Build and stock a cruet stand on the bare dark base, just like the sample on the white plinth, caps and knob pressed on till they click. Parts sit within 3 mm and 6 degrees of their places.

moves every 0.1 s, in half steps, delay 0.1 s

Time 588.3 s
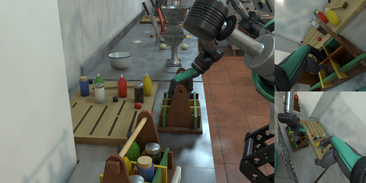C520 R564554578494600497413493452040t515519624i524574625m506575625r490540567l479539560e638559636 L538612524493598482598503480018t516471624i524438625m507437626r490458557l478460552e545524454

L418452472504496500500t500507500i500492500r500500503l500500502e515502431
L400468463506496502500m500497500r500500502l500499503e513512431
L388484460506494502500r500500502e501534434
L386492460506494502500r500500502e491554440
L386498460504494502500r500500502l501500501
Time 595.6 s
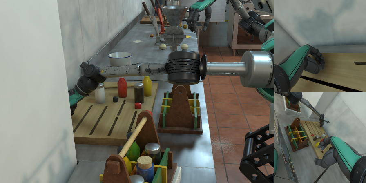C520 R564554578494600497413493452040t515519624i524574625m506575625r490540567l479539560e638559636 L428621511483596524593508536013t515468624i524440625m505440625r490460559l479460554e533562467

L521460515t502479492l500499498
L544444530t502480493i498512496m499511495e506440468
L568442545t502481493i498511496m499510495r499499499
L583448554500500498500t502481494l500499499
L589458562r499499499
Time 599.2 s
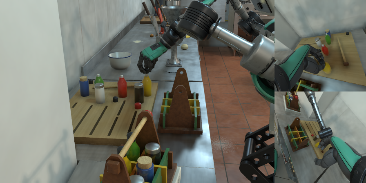C520 R564554578494600497413493452040t515519624i524574625m506575625r490540567l479539560e638559636 L507595569483596524593507537013t515469624i524441625m506440625r490457556l478458551e545531483

L500508500
L500510500
L500510500
L500510498
L500510498
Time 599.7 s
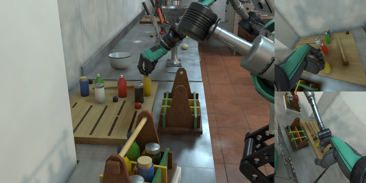C520 R564554578494600497413493452040t515519624i524574625m506575625r490540567l479539560e638559636 L507597569483596524593507537013t515469624i524441625m506440625r490457556l478458551e545531484

L500510500
L500510500
L500512500
L500516498t503478492i498511496m500509496
L500520500
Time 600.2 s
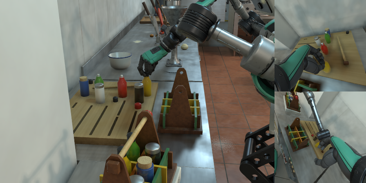C520 R564554578494600497413493452040t515519624i524574625m506575625r490540567l479539560e638559636 L507598569483595524593508537013t515469624i524440625m506441625r490457556l478458551e544532484

L500522500t503477491i497512496m499510496
L500524500t502477491i497513495e500504508
L498526500t502477491
Lt502476491i497514495m500511496
L498502500500500500500t502474490i497514495m500513494
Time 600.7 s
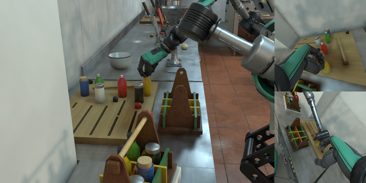C520 R565554578493600497413493452040t515519624i524574625m506575625r490540567l479539560e638559636 L507599569482595525593508537012t516468624i524440625m506441624r490457556l478458551e544532484

L498502500500500498500
Li497515495
hold
hold
hold
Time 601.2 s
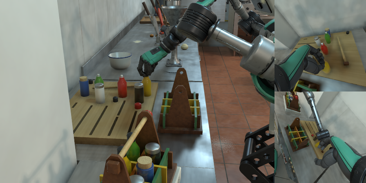C520 R564554578494600497413493452040t515519624i524574625m506575625r490540567l479539560e638559636 L507599569482595525593508537012t515468624i524441626m507441625r490457556l478458551e544532484

L502494500498502498500
L504482496498500498500t503477492i497512496m499512495
L513458479500498498500t504478493m499511495
L526440459500494500500t504480493i497511495m499510495
L541440434500490500500t503482494i498511496m499510496e511456443
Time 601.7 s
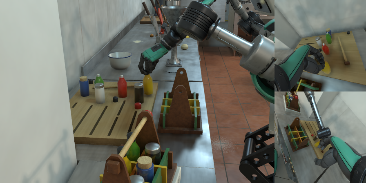C520 R564554578494600497413493452040t515519624i524574625m506575625r490540567l479539560e638559636 L508594567483596524592507537013t515468624i524440626m507441625r490457556l478458551e545530482

L550450415500486500500t503483494i498510496m499508496e513456433
L555462405500484500500e512462427
L555468403500484500500e512470425
L557478403500484500500t502482494i498511496m500509496e514476427
L557482403498484500500t502480493i498512496m500510496e516480429
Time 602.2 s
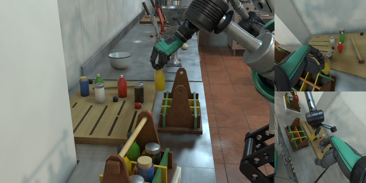C520 R564554578494600497413493452040t515519624i524574625m506575625r490540567l479539560e638559636 L520584545479595523587508548013t516468624i524440626m506441625r490457556l478458551e547521466

L555490407498484498500t503479493e515486435
L550502415498486498500i497512496e513494443
L537516438498490498500t503480493
L522526461498492500500
L509520484t502482494i497511496m499509495
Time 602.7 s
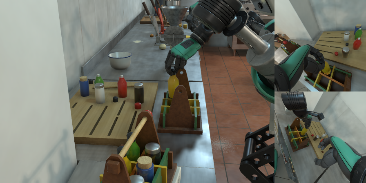C520 R564554578494600497413493452040t515519624i524574625m506575625r490540567l479539560e638559636 L532584525477595520582508557012t516468624i524440626m506441625r490457556l478458551e550518450

hold
L502500500
hold
Lt502480493i498512496
hold
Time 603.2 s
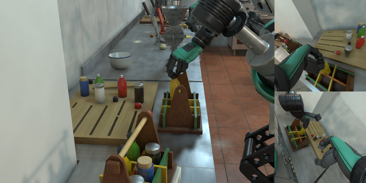C520 R564554578494600497413493452040t515519624i524574625m506575625r490540567l479539560e638559636 L532586524476595519581508558013t516468624i523440626m505441625r490457556l478458551e550519450

hold
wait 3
L500500502
hold
hold
hold
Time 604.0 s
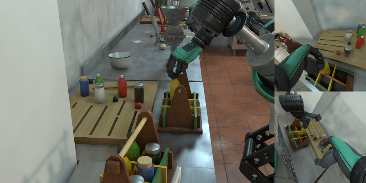C520 R564554578494600497413493452040t515519624i524574625m506575625r490540567l479539560e638559636 L532586524476595519581508558012t516468624i524440626m505441625r490457556l478458551e550519450

L502500498500500504500
L504500498501500510500
L504502500501500512500
L502502500501500512500
L500504500
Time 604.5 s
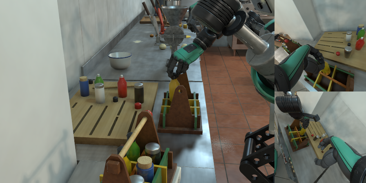C520 R564554578494600497413493452040t515519624i524574625m506575625r490540567l479539560e638559636 L532586524472594520580512558012t516468624i524440626m505441625r490457556l478458551e550518451

L500506500
L502510500
L502512500
L500520498
L500530500t501481493
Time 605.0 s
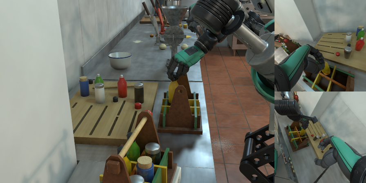C520 R564554578494600497413493452040t515519624i524574625m506575625r490540567l479539560e638559636 L532589524469593520580514558012t516468624i524440626m505441625r490457556l478458551e549518453

L500542500e491508518
L500546500
L500540500
L502532500
L502522500
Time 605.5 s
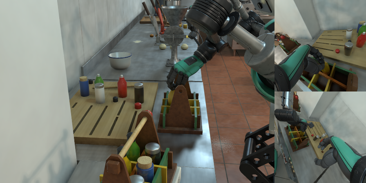C520 R564554578494600497413493452040t515519624i524574625m506575625r490540567l479539560e638559636 L532598524469593520580514558012t515468624i524440626m505441625r490457556l478458551e547521457

L500514498
L500506498
hold
L502502500t502480493i498513495m501510496
L500502500
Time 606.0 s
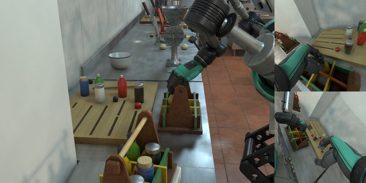C520 R564554578494600497413493452040t515519624i524574625m506575625r490540567l479539560e638559636 L532602524469593520580514558012t515468624i524440626m505441625r490457556l478458551e546522458

hold
hold
Lt500490497i499506498m499505498
L500500500t499500500i499500500m499500500
Lt500501500i500499500m500499500
L498498500t500501500i500498500m501498500
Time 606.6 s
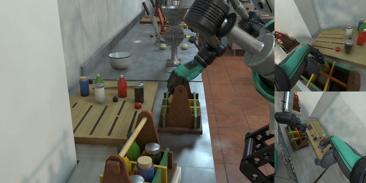C520 R564554578494600497413493452040t515519624i524574625m506575625r490540567l479539560e638559636 L533602524469593520580514558015t515470624i524439626m506441625r490457556l478458551e546522458

L498492500t500501500i500498500m501498500
L500484500t500502500i500497500m500497500
L502472500t500505500i499494500m500492500r500500503l500501503
L502462500t500505500r500501504
L500438500t500502500m500496500r500503505l501502506e521476477
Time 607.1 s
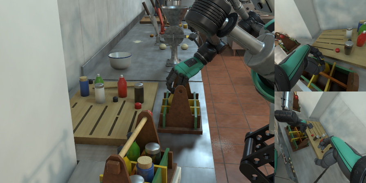C520 R564554578494600497413493452040t515519624i524574625m506575625r490540567l479539560e638559636 L533598524469593520580514558024t515474624i524434626m507434625r490457558l478459552e547522457

L500416500r500502505l500501503e528470469
L500402500r500500504e530470466
L502402498r500499503l500500502e526476469
L502418498r500500502e523480477
L500440500r500500502
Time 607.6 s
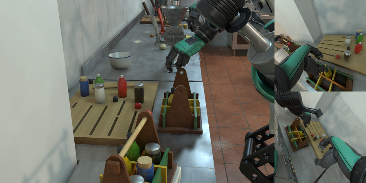C520 R564554578494600497413493452040t515519624i524574625m506575625r490540567l479539560e638559636 L532577524469593520580514558028t515475624i524432626m507432625r490459564l478460557e553515450

L500468500l501500502
Lr500500501
hold
hold
L500500500 B500499503
Ll500501500 B500496511
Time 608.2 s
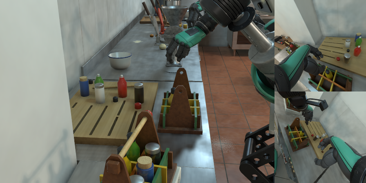C520 R564554578494600497413493452040t515519624i524574625m506575625r490540567l479539560e638559636 L533571524469593520580514558028t515475624i524432626m507432625r490459566l479460559e555514448

B499492524
B499488537
B498485549
B499481559
B498478569
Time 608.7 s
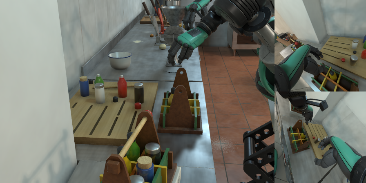C520 R559554574494600496419493442040t515519624i524574625m506575625r490540567l479539560e628559639 L534571517467593516573514567028t515475624i524432626m507432625r490459566l479461559e563514444

B499475576
B498474581
B499473584
B498474584
B499474582
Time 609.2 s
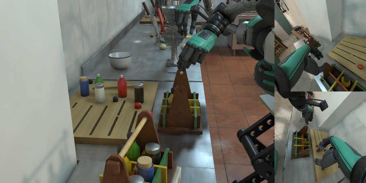C520 R549554562495600495437493423040t515519624i524574625m506575625r490540567l479539560e599559643 L540571500464593507552514584028t515475624i524432626m507432625r490459566l479461559e586514437

B498475578
B499477572
B498480563
B499483552
B499487541
